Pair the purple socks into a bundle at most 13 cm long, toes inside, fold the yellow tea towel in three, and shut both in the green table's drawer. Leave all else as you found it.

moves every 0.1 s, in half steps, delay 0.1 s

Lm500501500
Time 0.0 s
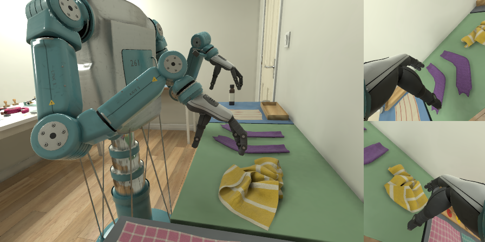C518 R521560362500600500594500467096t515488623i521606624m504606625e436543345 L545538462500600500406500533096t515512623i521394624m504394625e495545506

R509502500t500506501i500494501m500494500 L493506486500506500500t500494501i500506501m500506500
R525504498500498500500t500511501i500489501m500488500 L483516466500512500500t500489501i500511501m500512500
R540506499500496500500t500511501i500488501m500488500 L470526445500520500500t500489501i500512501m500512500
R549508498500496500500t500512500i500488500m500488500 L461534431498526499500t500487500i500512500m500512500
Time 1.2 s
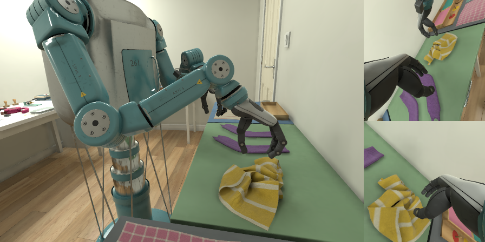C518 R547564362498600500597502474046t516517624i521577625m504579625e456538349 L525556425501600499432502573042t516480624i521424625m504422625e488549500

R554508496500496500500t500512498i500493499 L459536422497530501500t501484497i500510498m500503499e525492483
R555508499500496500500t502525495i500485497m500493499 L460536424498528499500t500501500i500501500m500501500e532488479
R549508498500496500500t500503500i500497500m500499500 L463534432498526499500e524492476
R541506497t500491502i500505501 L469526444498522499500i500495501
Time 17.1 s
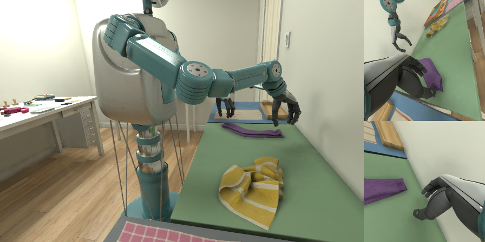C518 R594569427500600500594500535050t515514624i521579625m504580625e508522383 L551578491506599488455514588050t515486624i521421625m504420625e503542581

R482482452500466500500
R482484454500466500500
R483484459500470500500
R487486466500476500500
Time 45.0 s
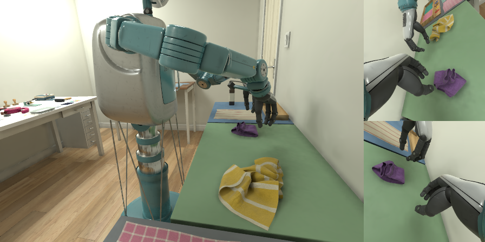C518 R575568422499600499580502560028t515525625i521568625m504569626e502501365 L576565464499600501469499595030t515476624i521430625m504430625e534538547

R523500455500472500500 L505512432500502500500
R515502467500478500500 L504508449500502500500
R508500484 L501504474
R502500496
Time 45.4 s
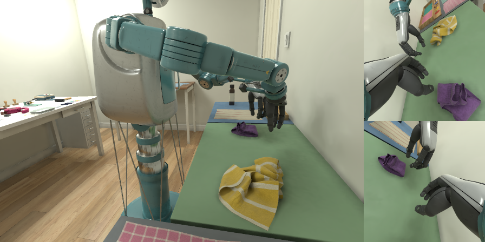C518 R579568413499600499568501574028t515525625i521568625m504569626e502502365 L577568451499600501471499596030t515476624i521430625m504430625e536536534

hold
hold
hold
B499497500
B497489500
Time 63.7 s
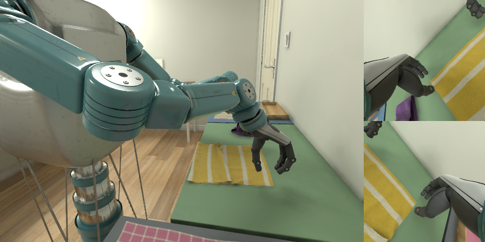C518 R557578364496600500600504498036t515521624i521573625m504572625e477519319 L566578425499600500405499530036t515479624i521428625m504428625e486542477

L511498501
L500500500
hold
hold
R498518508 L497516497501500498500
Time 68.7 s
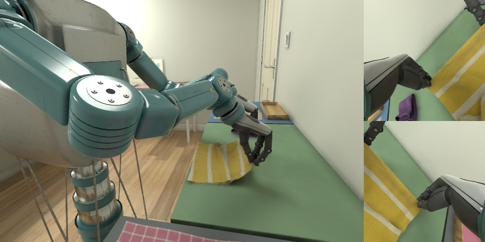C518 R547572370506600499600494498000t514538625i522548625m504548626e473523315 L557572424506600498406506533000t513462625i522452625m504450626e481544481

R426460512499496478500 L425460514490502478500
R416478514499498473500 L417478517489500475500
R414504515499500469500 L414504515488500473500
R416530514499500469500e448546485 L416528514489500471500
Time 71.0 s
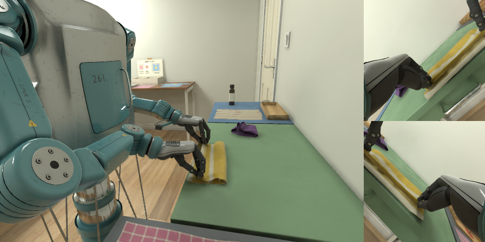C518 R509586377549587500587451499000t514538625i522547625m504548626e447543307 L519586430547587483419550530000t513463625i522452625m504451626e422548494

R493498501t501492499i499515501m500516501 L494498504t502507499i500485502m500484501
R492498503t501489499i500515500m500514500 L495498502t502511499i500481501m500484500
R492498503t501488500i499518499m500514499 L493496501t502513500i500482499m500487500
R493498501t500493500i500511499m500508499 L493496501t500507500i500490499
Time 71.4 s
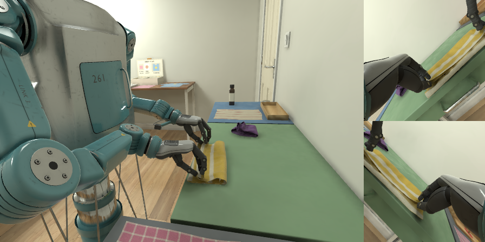C518 R508586377549587500587451499010t515533624i521557626m504560626e447543307 L518586431547587483419550530012t515467624i522442627m504438626e421548494

R493498501i500506500 L493498501i500497499
R493498501 L493500501
R493498501 L493498501i500501500
R490496502 L492494503
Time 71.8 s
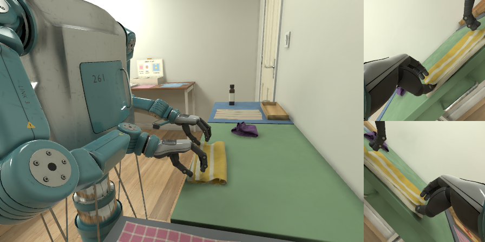C518 R506585378549587500587451499026t515526624i521568625m504567625e446543307 L516585431547587483419550530026t515474624i521433625m504433625e420547494

R485484504 L485484504502500501500
R482470505500500504500 L480472504503500503500
R488460503500500513500e515488496 L486460502505500513500
R495454502499500522500 L496454500508500521500
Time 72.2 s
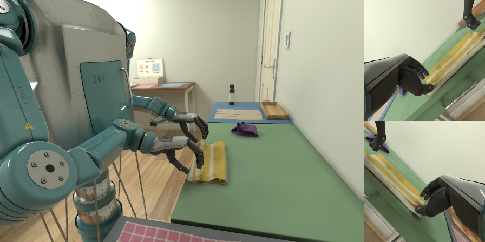C518 R503582378548588500588452499027t515526624i521568625m504568625e445544306 L513582432546587484418549530026t515474624i521433625m504433625e418545496

R502454501500500524500 L503456499509500524500
R504458502502500525500 L503460499509500524500e574500521
R502466501501500522500 L501468498508502521500
R502476501500500515500 L500476500506502516500
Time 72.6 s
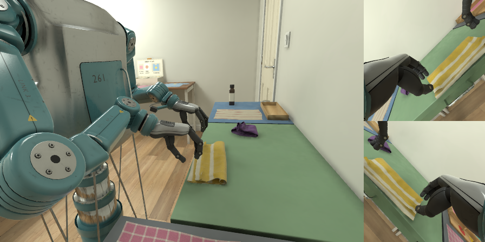C518 R503573378533594500594467499027t515526624i521568625m504568625e450540306 L512573432532594489411534532026t515474624i521433625m504433625e431545503

R502488501498500508500 L500488500503500508500
hold
hold
hold
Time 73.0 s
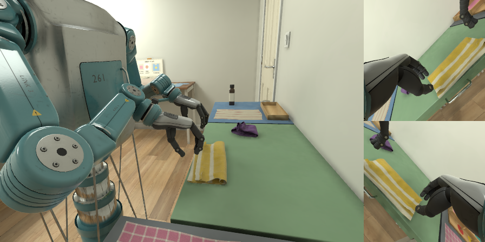C518 R502570379526597499597474500027t515526624i521568625m504568625e453539307 L512570432525597491409526534026t515474624i521433625m504433625e437545503

R521508497501498503500t500505500i500496500m500495500 L520510494501506503500t500495500i500505500m500505500
R545518494501494507500 L543518487504514506500
R568528492502490510500i500496500m500495500e522476490 L564526481505520509500i500505500m500505500
R574534492501490512500t500503500i500496500m500497500e527474495 L569532479504522511500t500499500i500501500m500501500
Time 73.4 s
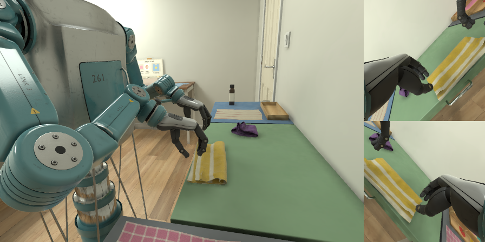C518 R507572378524597500597476501021t515529624i521565625m504564625e454538306 L516572431522597491411524538020t515471624i521436625m504436626e442545503

R562538494500492509500i500499500m500499500e520484500 L557536482503520508500t500495499i500503499m500502499
R541540497500494504500t500500501i500499500m500499500e509496504 L538540489502514505500t500501500i500501500m500501500
R516546499501496503500t500501500i500499500m500499500 L515546496t500496499i500503499m500502499
R497546501t500506498i500496499m500497499 L496546498t500500501i500499500m500500501
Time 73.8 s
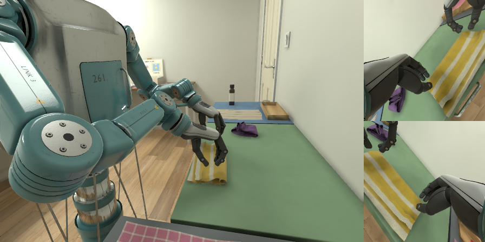C518 R519580377518598501598482507016t515531624i521563625m504562625e458534306 L527580427515598491415517550013t515467624i521439625m504439625e456544502

R480534504t500502500i499500500m500499500 L481534502500500500500t500498500i500501500m500501500
R471518506i500500501m500501500 L472518504t501494498i499503499m500502499
R466506506t500498501i500501501 L466506506t500501500i500499501m500500499
R464500506 L465498508m500499500
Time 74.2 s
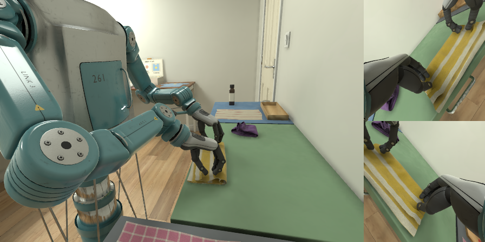C518 R516587378517599502598483508012t515534624i521561625m504560625e455537307 L525587427515599491416517551011t515466624i521440625m504440625e452545501

R462494507t500499500 L463494509
R459490508e491504496 L459492508i500499500
R456490509 L457490507
R459488508 L457488507
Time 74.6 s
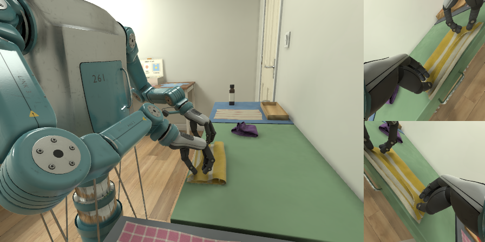C518 R508586379517598502598483508014t515533624i521561626m504562625e452539306 L517586429515599491416517551014t515467624i521439626m504439625e446544504

R458488509 L457486507
R459486508 L459484508
R469472505 L468472507
R480458504e509494500 L480458504
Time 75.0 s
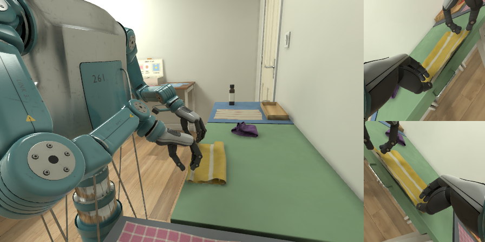C518 R500583381517598502598483508014t515532624i521561626m504562625e449541306 L508583430515598491416517551014t515468624i521439625m504439625e439542508

R490452502e517488501 L493452501
R497456501 L500458500
R500472500 L503474499
hold
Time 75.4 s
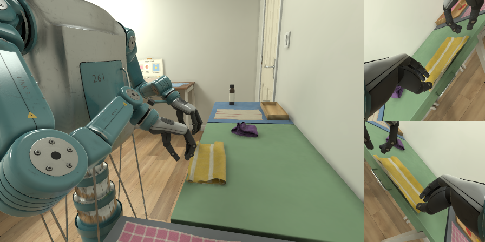C518 R497574381517598502598483508014t515532624i521561626m504562625e452539306 L505574431515599491416517551014t515468624i521439625m504439625e440540510

L500500500
hold
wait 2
R507486479499498497500t500497500i500502500m500502500 L516498509503510499500t500503500i500497500m500497500
R514472456501494494500t500496500i500504500m500504500 L534498518503522497500t500509500i500491500m500491500
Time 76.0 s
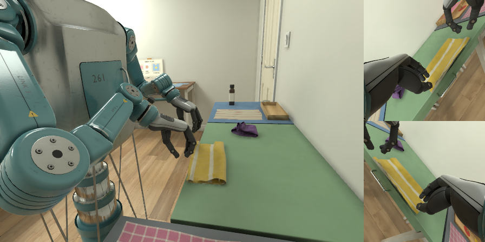C518 R497573381517599502598483508014t515532624i521561626m504562625e452539306 L505573431515599491416517551014t515468624i521439625m504439625e441540510

R519460434502492492500 L550498525506530496500t500514500i500486500m500486500
R521454421502492492500 L555498528507534494500t500517500i500483500m500483500
R522450418502492492500e469432415 L558496531507536494500t500518500i500482500m500482500
R525450417502490492500 L560498532509536495500t500519500i500482500m500482500
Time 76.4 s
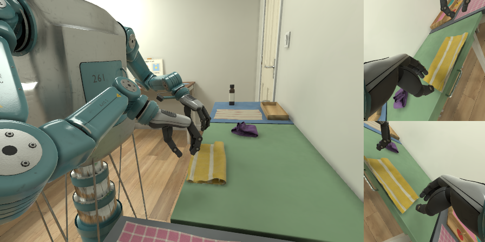C518 R501565369522597503597478512021t515529624i521565626m504565625e448531293 L514572436516598492428517567040t515480624i521425626m504426625e452529518

R525450417500490491500 L562498533509536495500t500519500i500482500m500482500
R523450416501492489500 L562498533506536496500t500518500i500484500m500482500
R522450418502492490500 L562498533506536496500t500515498i500489499m500485500
R523452420502490492500 L561498530509536495500i500492498
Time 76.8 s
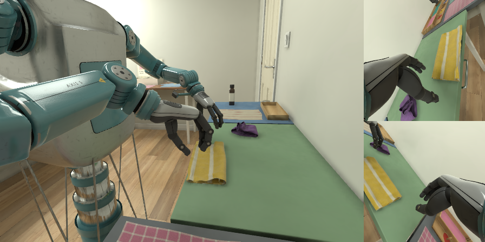C518 R505556354527596505594472518022t515528624i521565626m504566625e438516277 L526572442517598494446515583080t515500625i521405626m504406625e465516523

R520460432501492494500 L561498530509536495500
R515470448501494494500 L559498529507536494500
R509482471 L559498529507536494500t500501500
L559498529507538494500
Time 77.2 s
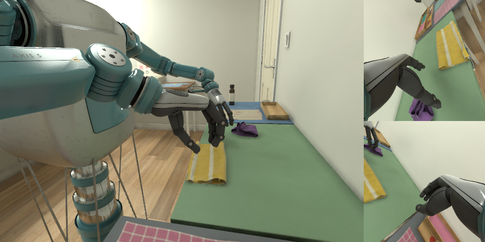C518 R510546339532594508591467523022t515528624i521565626m504566625e428504269 L539572449519598495469511594096t515511623i521399626m504394625e473514520

R501500498 L561498530509538495500
L560500532509536495500
L560500532510536493500
L558498531510534493500
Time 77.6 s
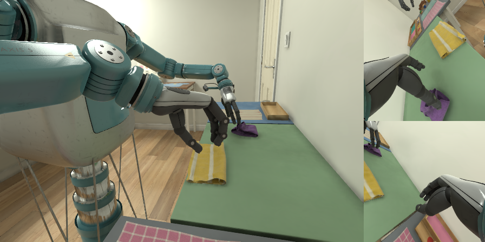C518 R511545336533594509591466524022t515528624i521565626m504566625e427503269 L553571456521598495498506600096t515512623i521399626m504394625e482518512

L552498526507530494500
L541500521506524496500
L523500513505514498500
hold
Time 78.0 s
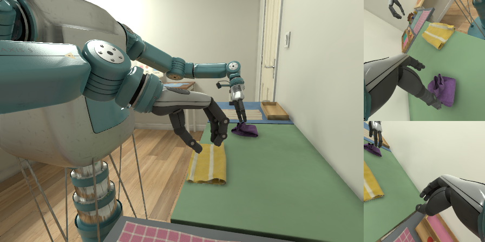C518 R511545336533594508591466524022t515528624i521565626m504566625e427503269 L564571462523597494521501598096t515512623i521399626m504394625e493518502

L502500501
hold
hold
L504518500
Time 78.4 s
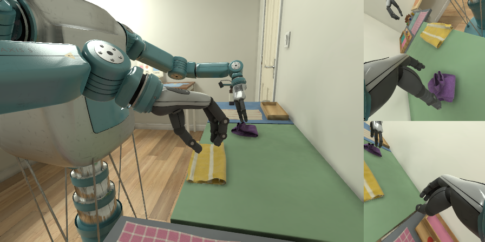C518 R511545336533594509591466524022t515528624i521565626m504566625e427503269 L565571462523597495523500597096t515512623i521399626m504394625e494518501

L506536501
L509546500
L509548500
L509548500
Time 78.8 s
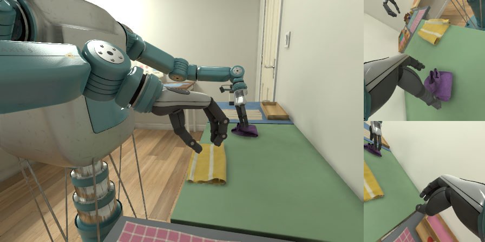C518 R511545336533594509591466524022t515528624i521565626m504566625e427503269 L566577462523597495523500597096t515512623i521399626m504394625e495519497

L509548500
L509544500
L508538502
L504522500
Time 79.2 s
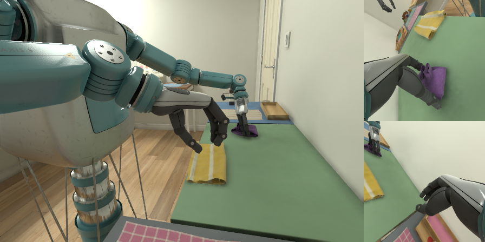C518 R511545336533594509591466524022t515528624i521565626m504566625e427503269 L568588462523597495523500597096t515512623i521399626m504394625e498522491

hold
hold
L499502502500500500500i500494498
Li500493498
Li500493498
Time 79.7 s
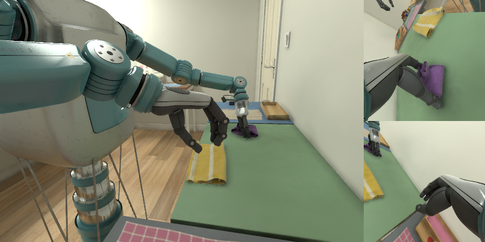C518 R511545336533594509591466524022t515528624i521565626m504566625e427503269 L568590462523597495523500597096t515512623i521398625m504394625e499522488

hold
Lt500498501i500503501m500502500
Lt500496501i500506502m500505500
Lt500495501
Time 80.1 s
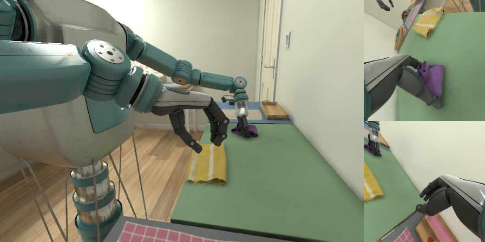C518 R511545336533594509591466524022t515528624i521565626m504566625e427503269 L568590462523597495523500597096t515512623i521394624m504394625e499522488

Lt500494501i500504501m500505500
L502500501t500494501m500505500
Lm500505500
Lm500505500
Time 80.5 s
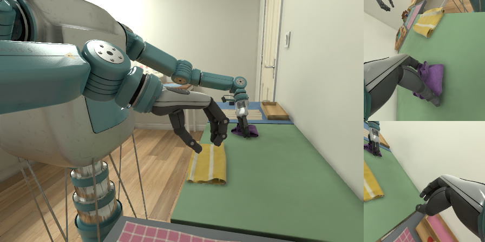C518 R511545336533594509591466524022t515528624i521565626m504566625e427503269 L568590462523597495523500597092t515507624i521401626m504400625e499522488

Lm500505500
Lm500505500
Lt500500499i501493498m500505500
Lt500498499m500505500
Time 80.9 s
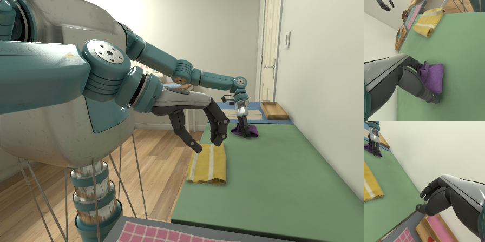C518 R511545336533594509591466524022t515528624i521565626m504566625e427503269 L568589462523597494523500597083t515503625i521403627m504407625e499522488

Lm500505500
Lt500496500m500505500
Lt500495500m500505500
Lt500495500m500505500
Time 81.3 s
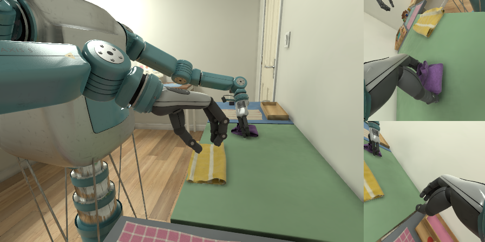C518 R511545336533594509591466524022t515528624i521565626m504566625e427503269 L568590462523597495523500597081t515501624i521398625m504412625e499522488

Lt500495500m500505500
Lt500495500m500505500
Lt500495500m500505500
Lt500495500m500505500
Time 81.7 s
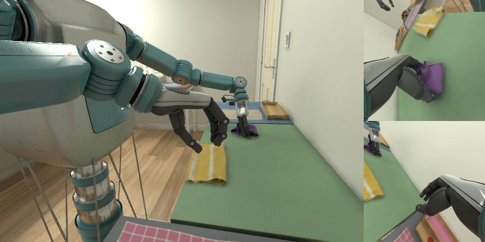C518 R511545336533594509591466524022t515528624i521565626m504566625e427503269 L568590462523597495523500597073t515496624i521397625m504418625e499522488

Lt500495500m500505500
Lm500505500
Lt501495500m500505500
Lm500505500
